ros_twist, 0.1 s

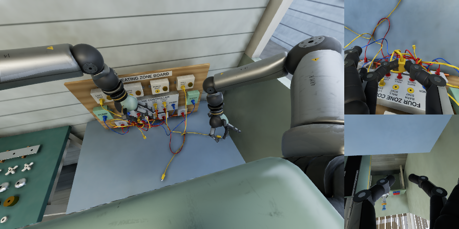R 328 -348 187, -57 -13 -81, 13 -99 8, 25, tips 0 -22 145, 23 102 129, 0 21 146, -23 103 129. L 476 63 313, -9 -22 -97, 3 97 -22, 6, tips 0 13 143, 23 -79 145, 0 -11 146, -23 -77 145. Base. Camera 128 -20 776, 58 -14 -80, -24 -97 0

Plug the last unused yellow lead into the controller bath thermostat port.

right_twist: {linear: {x: 0.000, y: 0.004, z: 0.001}, angular: {x: 0.00, y: 0.00, z: 0.00}}
right_gripper: {position: 0.025}
right_thumb: {thumb_x: 0.000, thumb_y: 0.000, thumb_z: 0.000}
right_index: {index_x: 0.000, index_y: 0.000, index_z: 0.000}
right_middle: {middle_x: 0.000, middle_y: 0.000, middle_z: 0.000}
right_ring: {ring_x: 0.000, ring_y: 0.000, ring_z: 0.000}
left_twist: {linear: {x: 0.057, y: -0.009, z: 0.004}, angular: {x: 0.01, y: -0.41, z: 0.00}}
left_gripper: {position: 0.000}
left_thumb: {thumb_x: 0.000, thumb_y: 0.000, thumb_z: 0.000}
left_index: {index_x: 0.000, index_y: 0.000, index_z: 0.000}
left_middle: {middle_x: 0.000, middle_y: 0.000, middle_z: 0.000}
left_ring: {ring_x: 0.000, ring_y: 0.000, ring_z: 0.000}
cmd_vel: {linear: {x: 0.000, y: 0.000}, angular: {z: 0.00}}
